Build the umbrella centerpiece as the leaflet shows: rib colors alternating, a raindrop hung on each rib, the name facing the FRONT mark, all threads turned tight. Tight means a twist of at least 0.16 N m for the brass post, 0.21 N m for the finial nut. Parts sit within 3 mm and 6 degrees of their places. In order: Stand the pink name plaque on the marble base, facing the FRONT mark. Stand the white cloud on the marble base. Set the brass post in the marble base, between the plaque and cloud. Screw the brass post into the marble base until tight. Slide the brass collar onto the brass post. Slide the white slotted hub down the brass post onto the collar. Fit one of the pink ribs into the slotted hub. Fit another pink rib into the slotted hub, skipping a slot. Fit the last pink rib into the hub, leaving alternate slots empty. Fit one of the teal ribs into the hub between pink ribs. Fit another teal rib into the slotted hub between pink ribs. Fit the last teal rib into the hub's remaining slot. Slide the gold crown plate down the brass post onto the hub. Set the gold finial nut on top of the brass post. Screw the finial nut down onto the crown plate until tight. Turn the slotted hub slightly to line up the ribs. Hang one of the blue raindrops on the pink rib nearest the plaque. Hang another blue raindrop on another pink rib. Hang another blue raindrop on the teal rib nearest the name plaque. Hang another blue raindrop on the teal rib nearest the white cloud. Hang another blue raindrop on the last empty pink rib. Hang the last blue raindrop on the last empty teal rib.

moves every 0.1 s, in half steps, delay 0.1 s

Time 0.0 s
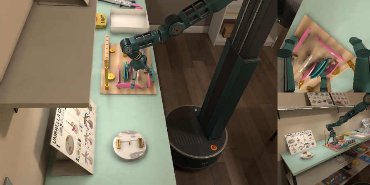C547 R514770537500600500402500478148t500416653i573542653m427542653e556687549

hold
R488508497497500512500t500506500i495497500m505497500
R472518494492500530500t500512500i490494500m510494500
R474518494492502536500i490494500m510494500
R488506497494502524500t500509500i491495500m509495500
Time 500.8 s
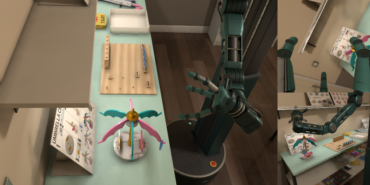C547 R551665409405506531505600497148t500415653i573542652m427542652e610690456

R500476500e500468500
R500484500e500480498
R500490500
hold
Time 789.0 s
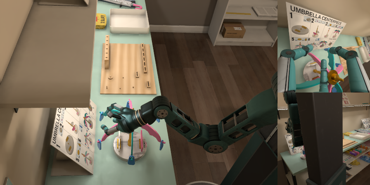C547 R485714415436556552550479584047t500458653i523513652m477513653e584712394

R546490504581460491500
R546492504579462489500
R546494504580460485500
R548496504580460481500
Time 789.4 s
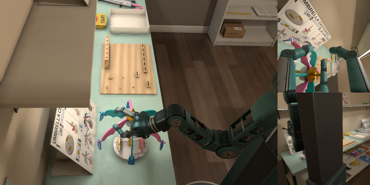C547 R494711416423528556525432569047t500458653i523513652m477513653e597717391

R550498504579460479500
R550500504577460475500
R548502504576460472500
R548502504574462470500
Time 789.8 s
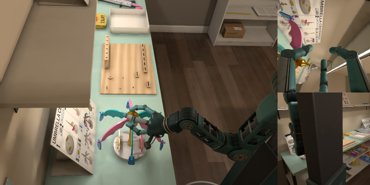C547 R504710417411514543497403525047t500458653i523513652m477513653e610719390

R550502502573460466500
R551502500571460463500
R551506500569460461500
R551508500568460457500
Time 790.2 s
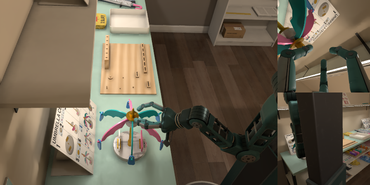C547 R514711417405519524474408471047t500458653i523513652m477513653e618720389

R551508500567458453500
R549512498563458450500
R549518498560458447500
R549522496556456445500
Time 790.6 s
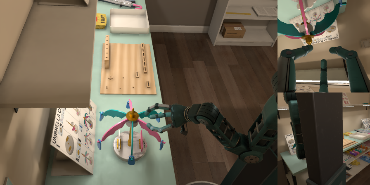C547 R525714416410543510465443426047t500458653i523513652m477513653e621720389

R547528496550456442500
R545536496547456437500
R542550493542458432500
R536562494534460429500
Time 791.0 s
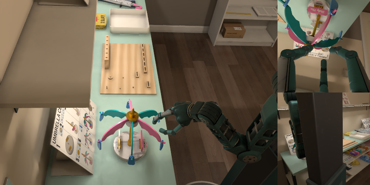C547 R535721416433574506477487404047t500458653i523513652m477513653e619720389

R527578494525466427500
R519586497516472432500
R511574498509482449500
R504552499503492468500
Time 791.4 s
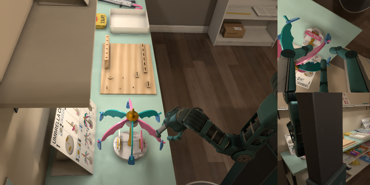C547 R541738415474596509499509400047t500458653i523513652m477513653e613720389

R502528498500498486500
hold
R502500500500500500500
hold
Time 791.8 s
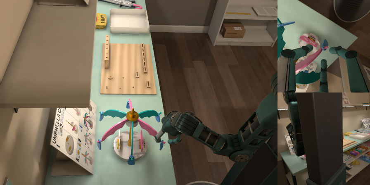C547 R542743415483598509502509400047t500458653i523513652m477513653e610719389

Rt500505500i507504500
Rt500513500i508505500
Rt500513500i508505500
Rt500510500i509505500
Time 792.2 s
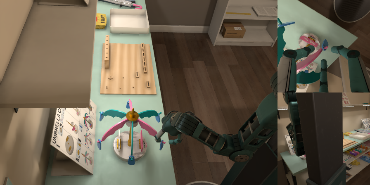C547 R542743415483598509502510400046t500466653i529517653m477513653e610719389

Ri507504500
hold
hold
hold
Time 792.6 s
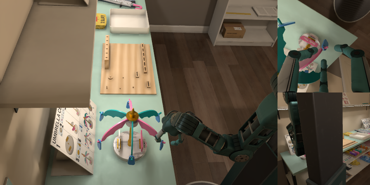C547 R542743415483598509502510400047t500473653i537521653m477513653e610719389

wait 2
R498508502
R497518504500498500500
R497522504
R495522503
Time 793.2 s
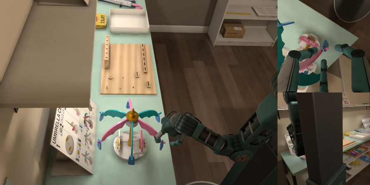C547 R542745415483598509503509400048t500473653i537521653m477513653e611719389

R493528503
R493536503
R493538503
R493536503
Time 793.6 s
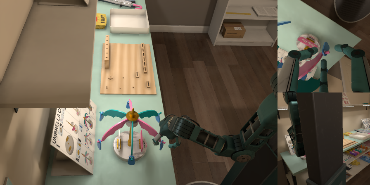C547 R541751416483598509503510400048t500473653i537521653m477513653e612720389

R496530501
R498522502
hold
R500504500
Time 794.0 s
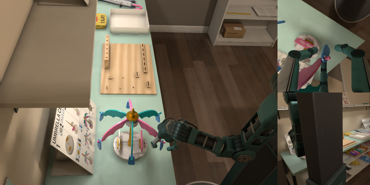C547 R540757416483598509503509400048t500473653i537521653m477513653e613720389

R500500500
hold
Rt500510500m509495500
Rt500513500m508495501
Rt500514500m508495501
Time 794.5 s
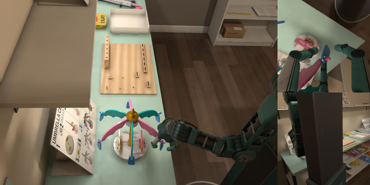C547 R540757416483598509503510400042t500477653i537521653m480512653e613720389

Rm508496500
Rm506497499
hold
hold
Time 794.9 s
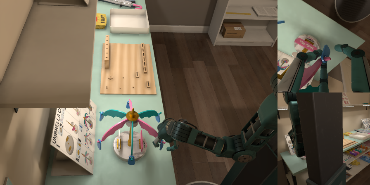C547 R540757416483598509503510401028t500488653i537521653m488507653e613720389

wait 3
R502498498
R505496497
R507496495
R507496497
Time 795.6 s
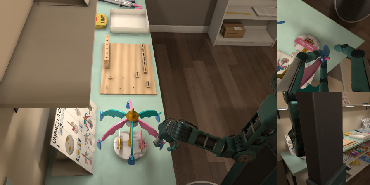C547 R540756416483598509503510401028t500488653i537521653m489506653e614720389

hold
R498500502
R495502503
R493500503
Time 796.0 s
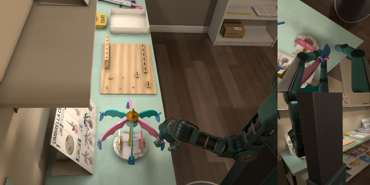C547 R541756416483598509503510401028t500488653i537521653m489506653e614720389

R496500501
R496500501
hold
hold
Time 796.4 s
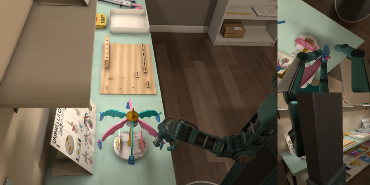C547 R540756416483598509503510400028t500488653i537521653m489506653e613720389

hold
Rt500488499m492505499
hold
Rt500486500m492505499
Rm491505501
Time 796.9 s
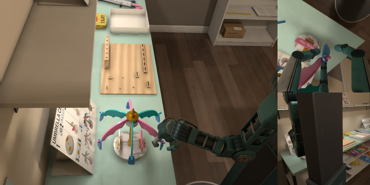C547 R540756416483598509503510400039t500478652i537521653m484509652e613720389

hold
Rt500499500
Rm498501500
hold
hold
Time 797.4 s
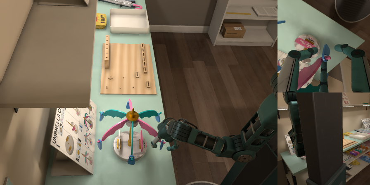C547 R540756416483598509503510401048t500473652i537521653m476514652e613720389

R502486498
R505468497
R509444495
R512428492498500502500
R505420481492510521500
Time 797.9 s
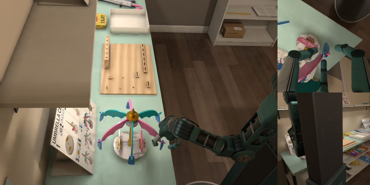C547 R541750416483598509503510401048t500473652i537521653m476514652e612720389

R497422467483520542500
R490438452472532558500
R483454442461538564500
R481464434453542563500
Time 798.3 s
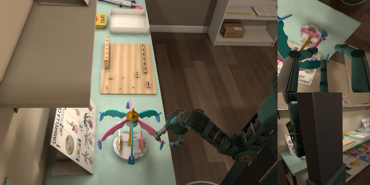C547 R540735409459591502489498401048t500473652i537521653m476514652e615720389

R479468430445542560500
R480470424438544552500
R483472420433544546500
R486476416429544537500
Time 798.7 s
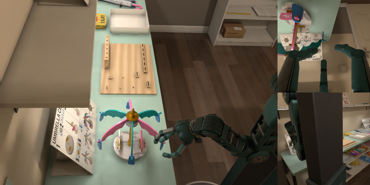C547 R535727395424565492470454416048t500473652i537521653m476514652e627720389

R488480413424544530500
R493484410421544521500
R497488408420544515500
R502492407420544505500
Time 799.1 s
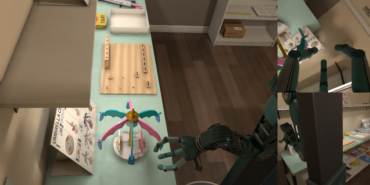C547 R532722377409541492465415462048t500473652i537521653m476514652e631719392

R506496408419544496500
R509498408421544487500
R513502411422546481500
R517506414425546473500
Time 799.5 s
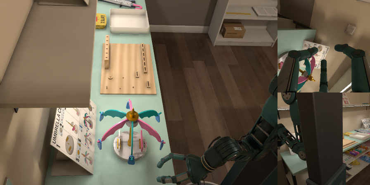C547 R533721359408539500462411524048t500473652i537521653m476514652e626720391

R518508416429548466500
R522510419434550458500
R524514421439550451500
R527516423446550446500
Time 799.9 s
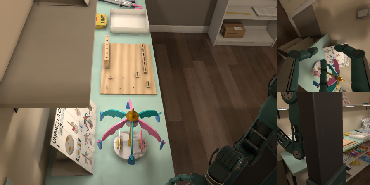C547 R538723342421561506464445575048t500473652i537521653m476514652e616720385

R528518428451552441500
R532522432460552438500
R531524436467552433500
R530524442475548435500
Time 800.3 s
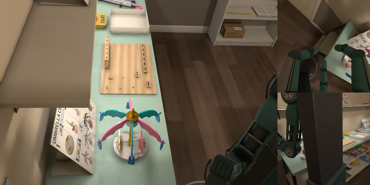C547 R545727327453588504483486598048t500473652i537521653m476514652e606717375

R526522452484544438500
R520520467492532454500
R514514480497520469500
R507508493498510486500
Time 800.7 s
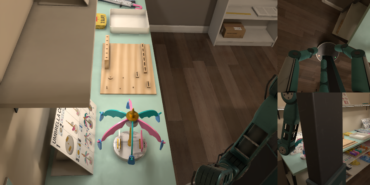C547 R551732317494600501510500599048t500473652i537521653m476514652e597714368

hold
hold
hold
B500500501
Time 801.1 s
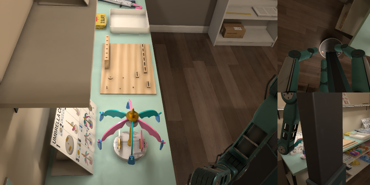C547 R552733316500600500515500599048t500473652i537521653m476514652e596714368

B500500508
B500500522
R500500498 B500500538
R503500496 B500500553
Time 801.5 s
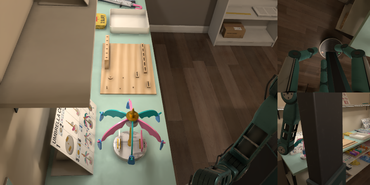C547 R554733314500600500512500599048t500473652i537521653m476514652e597714367

B500500564
R502500499500498500500 B500500572
B500500576
B500500576
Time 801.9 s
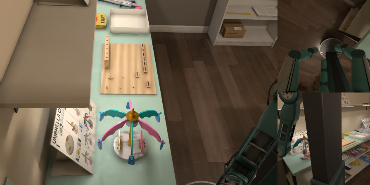C547 R570733300500600500495500600048t500473652i537521653m476514652e602714360

B500500572
B500500564
B500500553
B500500539
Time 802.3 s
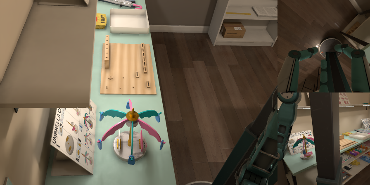C547 R590733288500600500474500597048t500473652i537521653m476514652e610714353

B500500523
R497500500 B498500508
R496500502500502500500 B492500500
B481500499
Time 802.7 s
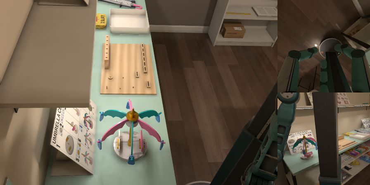C547 R599733284500600500467500594048t500473652i537521653m476514652e614714351

B469500499
B457500500
B448500500
B440500500
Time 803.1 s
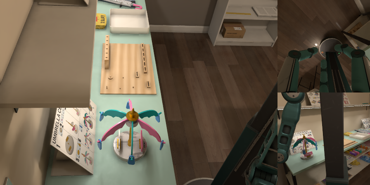C547 R606734292500600501468500595048t500473652i537521653m476514652e622714359

B434500500
B430500500
B429500500
B430500500
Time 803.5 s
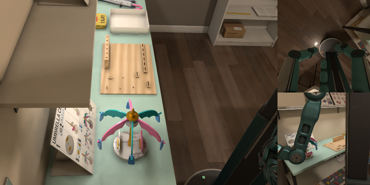C547 R625734311500600500468500595048t500473652i537521653m476514652e640714377

B433500500
B437500500
B444500500
B453500500
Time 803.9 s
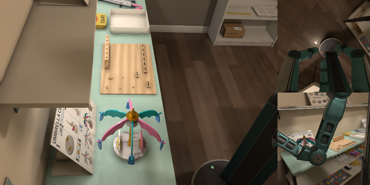C547 R644733331500600500468500595048t500473652i537521653m476514652e659714397

B463500500
B474500500
B487500500
B498500498
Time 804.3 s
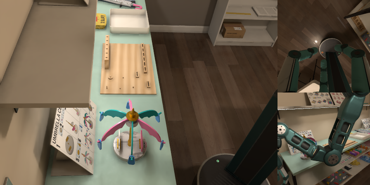C547 R656733343500600500468500595048t500473652i537521653m476514652e671714409

B506500490
B511500479
B516500467
R497498500 B521499457
